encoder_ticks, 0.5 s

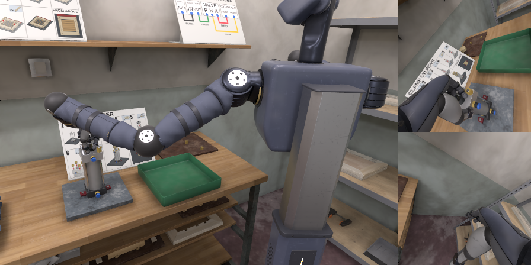R joints 84 34 -69 116 -124 102 -104, 520 -95 369, 0 0 -100, 100 -7 0, 96, tips 15 -12 123, 21 106 124, 4 106 125, -13 107 122, -28 104 102. L joints -45 49 91 66 85 -103 -77, 101 734 237, 0 0 -100, -96 26 0, 12, tips 15 -26 124, 16 -63 124, 6 -43 75, -10 -40 66, -21 -39 59. Torso joints 808. Camera -749 364 647, 93 -3 -37, -2 -100 4
3009,2429,1257,3366,631,3203,863,96,15,-12,123,21,106,124,4,106,125,-13,107,122,-28,104,102,1540,2611,3083,2796,3014,872,1173,12,15,-26,124,16,-63,124,6,-43,75,-10,-40,66,-21,-39,59,808

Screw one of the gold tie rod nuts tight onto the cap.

3010,2423,1255,3361,630,3205,864,96,15,-12,123,21,106,124,4,106,125,-13,107,122,-28,104,102,1567,2580,3049,2877,3012,889,1229,14,16,-26,124,15,-67,125,6,-43,75,-10,-40,66,-21,-39,59,808
